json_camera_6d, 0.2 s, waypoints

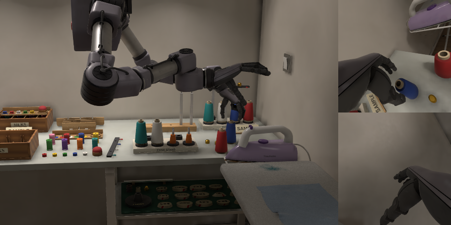R 275 -81 1387, 81 58 5, 58 -81 -11, 96, tips 15 -12 123, 26 105 124, 5 106 125, -16 106 122, -40 102 103. L 303 21 2094, -1 96 26, -92 -11 39, 68, tips 15 -5 124, 24 -88 125, 5 -88 125, -11 -40 66, -27 -38 59. Base. Camera 704, 1 -96 -26
{"right": {"position": [0.275, -0.081, 1.387], "rotation": [0.022, -0.122, 0.992, 0.580, -0.807, -0.112], "gripper": 0.096, "thumb": [0.015, -0.012, 0.123], "index": [0.026, 0.105, 0.124], "middle": [0.005, 0.106, 0.125], "ring": [-0.016, 0.106, 0.122], "little": [-0.040, 0.102, 0.103]}, "left": {"position": [0.303, 0.021, 2.094], "rotation": [-0.403, 0.239, -0.883, -0.915, -0.112, 0.387], "gripper": 0.068, "thumb": [0.015, -0.005, 0.124], "index": [0.024, -0.088, 0.125], "middle": [0.005, -0.088, 0.125], "ring": [-0.011, -0.040, 0.066], "little": [-0.027, -0.038, 0.059]}, "base": [0.000, 0.000, 0.000]}

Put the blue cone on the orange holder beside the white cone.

{"right": {"position": [0.275, -0.081, 1.386], "rotation": [0.021, -0.123, 0.992, 0.580, -0.807, -0.112], "gripper": 0.096, "thumb": [0.015, -0.012, 0.123], "index": [0.026, 0.105, 0.124], "middle": [0.005, 0.106, 0.125], "ring": [-0.016, 0.106, 0.122], "little": [-0.040, 0.102, 0.103]}, "left": {"position": [0.304, 0.034, 2.097], "rotation": [-0.411, 0.237, -0.880, -0.911, -0.114, 0.395], "gripper": 0.059, "thumb": [0.015, -0.009, 0.124], "index": [0.024, -0.083, 0.125], "middle": [0.005, -0.084, 0.125], "ring": [-0.011, -0.040, 0.066], "little": [-0.027, -0.038, 0.059]}, "base": [0.000, 0.000, 0.000]}
